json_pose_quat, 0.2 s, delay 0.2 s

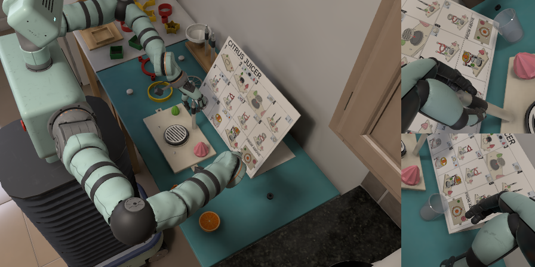R 392 -397 992, 0 1 -100, 76 65 0, 65, tips 12 0 104, 17 78 106, 4 78 105. L 433 -82 933, -1 0 -100, -72 69 1, 19, tips 13 -23 104, 17 -55 105, 3 -55 105. Base. Camera 33 -878 1999, 28 52 -81, 88 -48 -1
{"right": {"position": [0.392, -0.397, 0.992], "rotation": [0.003, -0.419, -0.908, -0.002], "gripper": 0.065, "thumb": [0.012, 0.000, 0.104], "index": [0.017, 0.078, 0.106], "middle": [0.004, 0.078, 0.105]}, "left": {"position": [0.433, -0.082, 0.933], "rotation": [0.006, 0.392, -0.920, -0.004], "gripper": 0.019, "thumb": [0.013, -0.023, 0.104], "index": [0.017, -0.055, 0.105], "middle": [0.003, -0.055, 0.105]}, "base": [0.000, 0.000, 0.000]}

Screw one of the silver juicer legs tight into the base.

{"right": {"position": [0.393, -0.397, 0.992], "thumb": [0.013, 0.000, 0.104], "middle": [0.004, 0.079, 0.106]}, "left": {"position": [0.435, -0.084, 0.934], "rotation": [0.000, 0.747, -0.665, -0.004], "gripper": 0.009, "thumb": [0.013, -0.029, 0.104], "index": [0.018, -0.050, 0.105], "middle": [0.003, -0.050, 0.105]}}
